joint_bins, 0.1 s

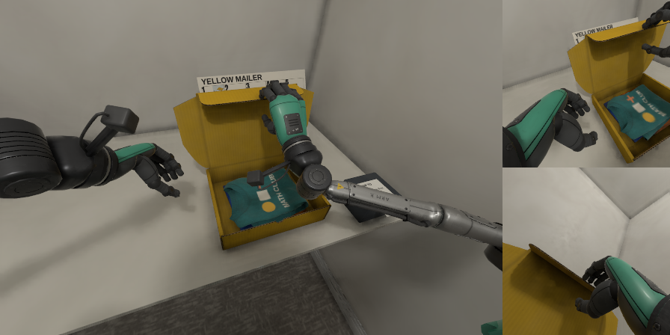R joints 56 56 -66 126 -50 -57 100, 573 -114 279, 95 15 -26, 25 5 97, 38, tips 15 21 124, 21 72 125, 4 75 125, -12 74 121, -27 76 109. L joints 63 66 -51 138 57 -69 82, 440 100 185, 2 -47 -88, -100 -7 1, 41, tips 15 -19 124, 21 -75 125, 4 -75 125, -13 -75 122, -27 -77 110. Torso joints 223. Base. Head -9 34. Camera 152 -13 478, 72 -12 -68, -15 -99 2

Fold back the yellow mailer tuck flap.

129 127 129 128 131 129 126 98 128 128 128 129 129 128 128 128 128 128 128 128 128 128 128 128 128 128 128 128 128 128 109 128 128 128 128 128 128 128 128 128 128 128 128 128 128 128 128 128 128 128 128 128
